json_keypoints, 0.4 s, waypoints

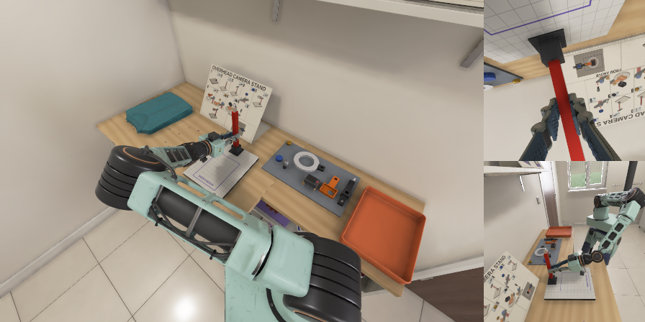R 653 127 138, 71 -62 -34, 66 76 -1, 19. Base. Camera -4 130 753, 63 -4 -78, -6 -100 0
{"arm": {"points": [567.9, 201.6, 179.0, 640.1, 112.7, 138.1, 665.6, 142.2, 137.8]}, "base": [0.0, 0.0, 0.000]}

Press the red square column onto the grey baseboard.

{"arm": {"points": [567.3, 201.9, 174.1, 645.6, 120.2, 133.0, 659.0, 135.7, 132.8]}, "base": [0.0, 0.2, 0.000]}
